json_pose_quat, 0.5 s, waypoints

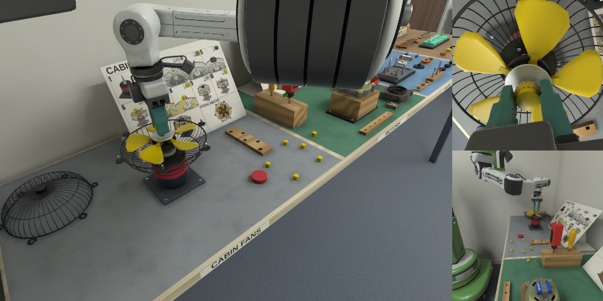R 750 -15 185, 0 0 -100, 98 -20 0, 28. Base. Camera 175 215 531, 65 -48 -59, -63 -78 -7
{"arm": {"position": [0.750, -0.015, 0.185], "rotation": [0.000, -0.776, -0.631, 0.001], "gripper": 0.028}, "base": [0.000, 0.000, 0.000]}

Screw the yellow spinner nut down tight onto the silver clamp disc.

{"arm": {"rotation": [0.000, -0.826, -0.563, 0.001], "gripper": 0.038}}
